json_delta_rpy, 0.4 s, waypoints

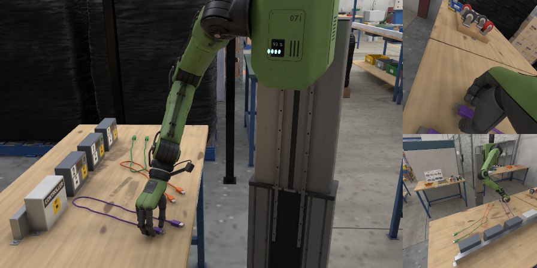R 198 -327 16, 5 8 -100, 99 -11 4, 32, tips 15 23 124, 24 70 125, 6 70 125, -10 40 66. Base. Camera 985 184 645, -85 -39 -35, -41 91 -2

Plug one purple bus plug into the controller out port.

{"arm": {"position": {"x": 0.0, "y": 0.0, "z": -6.0}, "rotation": {"roll": 0.1, "pitch": 0.0, "yaw": 0.0}, "thumb": {"thumb_x": 0.1, "thumb_y": -0.1, "thumb_z": 0.0}, "index": {"index_x": -0.3, "index_y": 0.0, "index_z": 0.3}, "middle": {"middle_x": 0.0, "middle_y": 0.2, "middle_z": 0.1}, "ring": {"ring_x": 0.0, "ring_y": -0.1, "ring_z": 0.2}}, "base": {"forward": 0.1, "left": 0.0, "turn_left": 0.0}}
